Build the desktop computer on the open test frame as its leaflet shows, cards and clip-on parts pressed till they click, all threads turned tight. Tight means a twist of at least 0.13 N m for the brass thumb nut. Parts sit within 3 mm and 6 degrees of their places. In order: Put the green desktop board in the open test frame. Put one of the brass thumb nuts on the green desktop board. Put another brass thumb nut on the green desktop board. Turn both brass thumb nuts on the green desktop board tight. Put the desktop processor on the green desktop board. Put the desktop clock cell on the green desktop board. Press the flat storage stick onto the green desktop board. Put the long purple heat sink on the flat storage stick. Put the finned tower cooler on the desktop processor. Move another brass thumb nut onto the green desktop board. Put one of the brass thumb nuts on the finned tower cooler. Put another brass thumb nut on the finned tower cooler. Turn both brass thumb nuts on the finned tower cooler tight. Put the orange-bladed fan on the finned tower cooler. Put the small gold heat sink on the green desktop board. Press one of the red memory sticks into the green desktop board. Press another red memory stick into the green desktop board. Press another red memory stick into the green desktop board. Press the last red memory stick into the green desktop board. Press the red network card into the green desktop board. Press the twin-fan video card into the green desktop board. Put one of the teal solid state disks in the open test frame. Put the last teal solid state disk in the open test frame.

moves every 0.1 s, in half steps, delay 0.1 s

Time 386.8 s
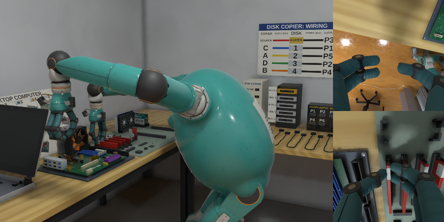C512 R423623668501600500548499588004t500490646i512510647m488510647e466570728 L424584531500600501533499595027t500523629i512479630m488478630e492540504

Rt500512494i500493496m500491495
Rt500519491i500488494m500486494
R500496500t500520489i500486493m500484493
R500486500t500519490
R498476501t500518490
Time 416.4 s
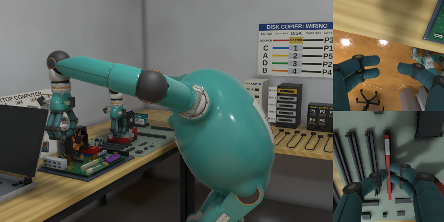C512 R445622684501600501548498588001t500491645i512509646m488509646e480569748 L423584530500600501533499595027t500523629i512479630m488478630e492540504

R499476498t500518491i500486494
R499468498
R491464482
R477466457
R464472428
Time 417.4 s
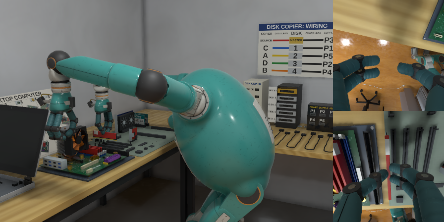C512 R429609653501600502548498588000t500491645i512509646m488509646e461563718 L423584530500600501533499595027t500523629i512479630m488478630e492540504

R455500408
R466518434
R480524463
R491514486
R497502497
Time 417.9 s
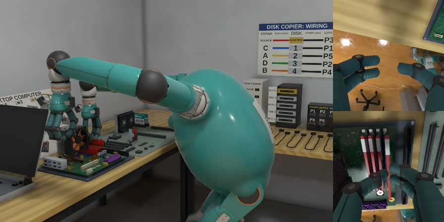C512 R422612638501600502548498588000t500491645i512509646m488509646e458563701 L423584530500600501533499595027t500523629i512479630m488478630e492540504

hold
hold
hold
R500502500
R500504500
R500504500
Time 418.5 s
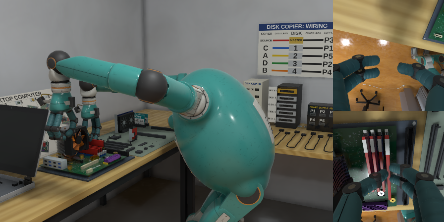C512 R422612638501600502548498588000t500491645i512509646m488509646e458563701 L423584530500600501533499595027t500523629i512479630m488478630e492540504

R500506500499498498500
R500508500
R500510500
R500512500
R500512500
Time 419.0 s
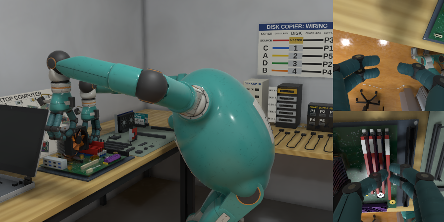C512 R421614638501600501547498588000t500491645i512509646m488509646e458564701 L423584530500600501533499595027t500523629i512479630m488478630e492540504

R500512500
R500512500
R501510497
R500500500
Rt500516492i500484493m500484493
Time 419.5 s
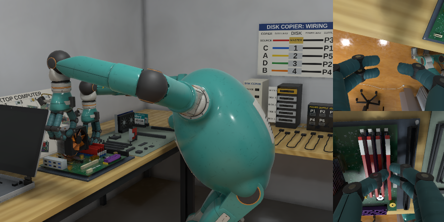C512 R422616638501600501547498588000t500492645i512509646m488509647e458566701 L424584531500600501533499595027t500523629i512479630m488478630e492540504

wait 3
R499500498
Rt500516492i500485493m500485493
Rt500508497i500493497m500493497
Rt500499500i500500501m500500501
Rt500498500i500501500m500501500
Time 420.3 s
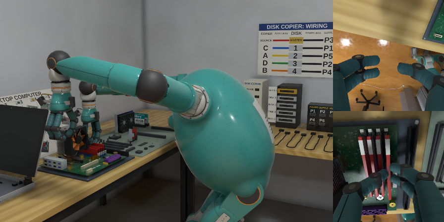C512 R422616638501600502547498588002t500491645i512510647m488510647e458565701 L423584531500600501533499595027t500523629i512479630m488478630e492540504

Rt500497500i500502499m500502499
Rt500495500i500503499m500503499
Rt500494500i500504499m500504499
Rt500492502i500503500
Rt500491502i500501500m500502500
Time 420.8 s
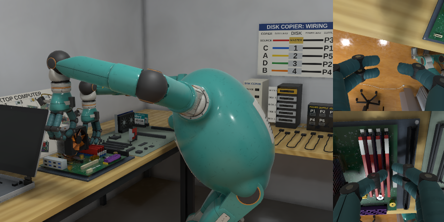C512 R422616638501600501547498588008t500490643i512514646m488514646e458565701 L423584530500600501533499595027t500523629i512479630m488478630e492540504

R499496498t500491502
R500488500t500493502
R505488509493502505500t500498501
R513498523481502512500t500502500
R514510525480500510500t500503499
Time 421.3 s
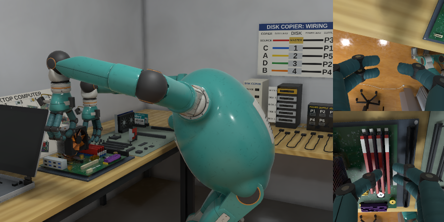C512 R422614638499600498548503588018t500481646i512515646m488515646e458565703 L423584530500600501533499595027t500523629i512479630m488478630e492540504

R507516512489500504500
R500520500t500502500
R499520498
R501522502
R501526504502500499500
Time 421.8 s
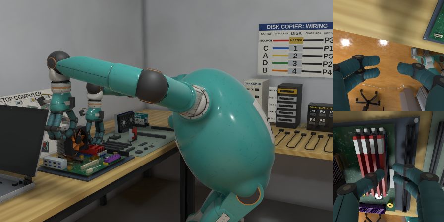C512 R423617640494599489547512587013t500485644i512515646m488515646e460569712 L424584530500600501533499595027t500523629i512479630m488478630e492540504

R501526504
Rt500498502
R502516506t500497503
R502502506t500496503
R501490504
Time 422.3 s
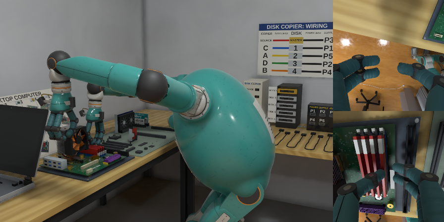C512 R423617640494599489547513587013t500485645i512515646m488515646e460569713 L424584530500600501533499595027t500523629i512479630m488478630e492540504

R501482502t500497502
R500482500t500499500
R500490500t500501499
Rt500502499
hold
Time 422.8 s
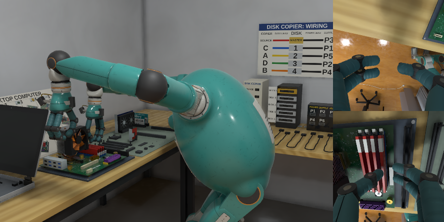C512 R423614641495599490548511587015t500483646i512515646m488515646e460567712 L423584530500600501533499595027t500523629i512479630m488478630e492540504

hold
R513496518501484502500
R534490551502460506500
R552486581503442507500
R563484594505430509500
R567488599505424509500
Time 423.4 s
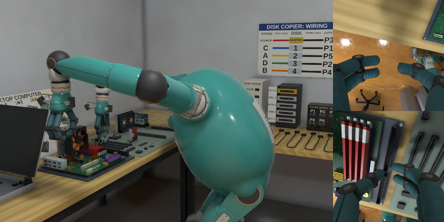C512 R432611653494599490517511598014t500484646i512515646m488515646e463567723 L423584530500600501533499595027t500523629i512479630m488478630e492540504

R568490601505424509500
R570494602505424509500
R570496600507422508500
R569498602507422508500
R568498601507422508500
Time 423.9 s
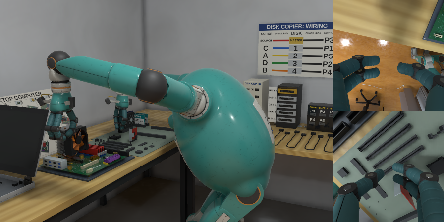C512 R452609683491599490442503581014t500484646i512515646m488515646e487564756 L423584530500600501533499595027t500523629i512479630m488478630e492540504

R562498592507430508500
R553500578507440506500
R536500550505460502500
R514500520503482501500
hold
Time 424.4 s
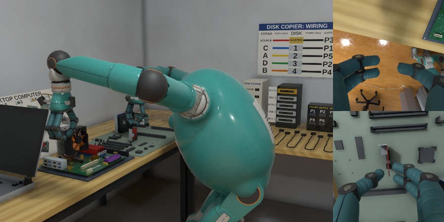C512 R464609700490599490413496548014t500484646i512515646m488515646e508558768 L424584531500600501533499595027t500523629i512479630m488478630e492540504

hold
R497502497
R489514483e474506488
R482526468499500498500e457522482
R483536472e465528486
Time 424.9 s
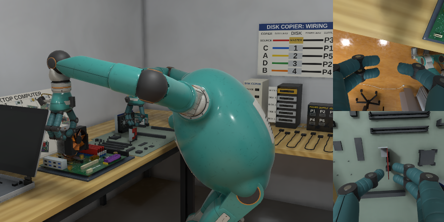C512 R461612696491599490412497548014t500484646i512515646m488515646e504560766 L424584530500600501533499595027t500523629i512479630m488478630e492540504

R491540486
R497524497
R502510499
hold
R500500500
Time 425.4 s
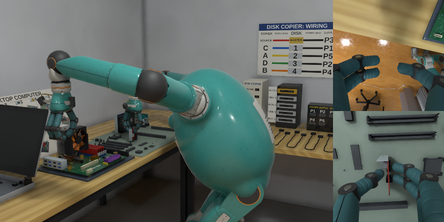C512 R460617694491599490412497548014t500484646i512515646m488515646e502564765 L423584530500600501533499595027t500523629i512479630m488478630e492540504

Rt500505499i500497500m500496500
Rt500506499i500496500
Rt500505500i500496500m500495500
Rt500504500i500496500m500495500
Rt500504500i500496500m500495500
Rt500505500i500495500m500495500
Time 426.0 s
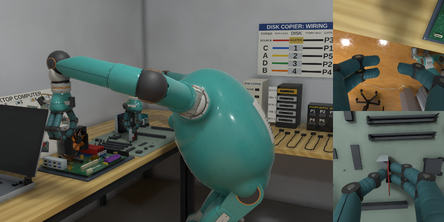C512 R460617694491599490412497548002t500490645i512510646m488509647e502564765 L423584530500600501533499595027t500523629i512479630m488478630e492540504

Ri500495500m500495500
Rt500503499i500498499m500497499
Rt500512493i500492495m500491495
Rt500520488i500486492m500485491
Rt500522487i500484492m500483491
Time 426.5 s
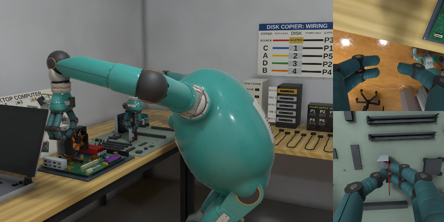C512 R460617694491599490412497548000t500493645i512508646m488507647e502564765 L423584530500600501533499595027t500523629i512479630m488478630e492540504

Rt500520488i500484492m500483491
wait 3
R500494500
R500472500
R497452493
R490454463
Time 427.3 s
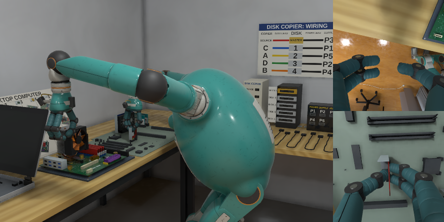C512 R460613694491599490412497548000t500494644i512507646m488507646e501562765 L423584530500600501533499595027t500523629i512479630m488478630e492540504

R482468430
R475482405
R471490389501502502500
R471494383e401506401
R471494383e414496396
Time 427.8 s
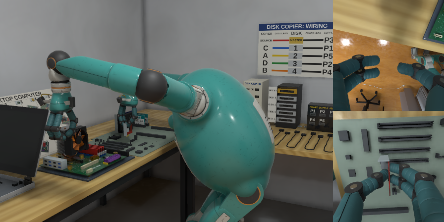C512 R454607672491599490412496548000t500494644i512507646m488507646e476564745 L423584530500600501533499595027t500523629i512479630m488478630e492540504

R471494383
R471494383
R471496383501500502500
R471494383
R471494383499500503500
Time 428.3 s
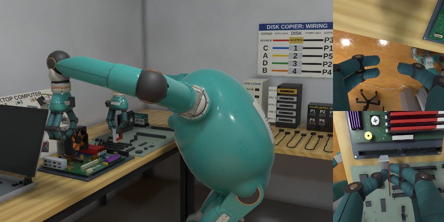C512 R447606643490599491413496548000t500494644i512507646m488507646e462563720 L423584530500600501533499595027t500523629i512479630m488478630e492540504

R470496381
R470496381
R471494383499502503500
R471494383
R471494383
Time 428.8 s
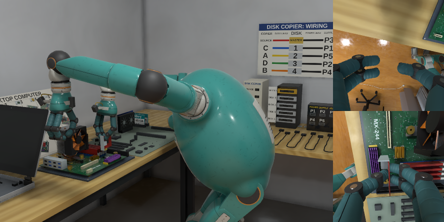C512 R439604611489599492413495549000t500494644i512507646m488507646e457559688 L423584530500600501533499595027t500523629i512479630m488478630e492540504

R471498389
R473502395499500503500
R476514413
R482528434
R488528464
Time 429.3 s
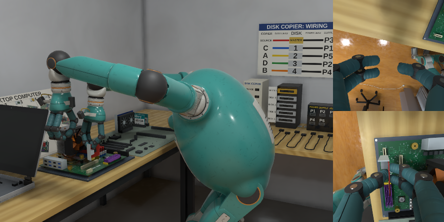C512 R432605583489599493413494549000t500494644i512507646m488507646e466556656 L423584530500600501533499595027t500523629i512479630m488478630e492540504

hold
hold
hold
hold
R497500499500498500500
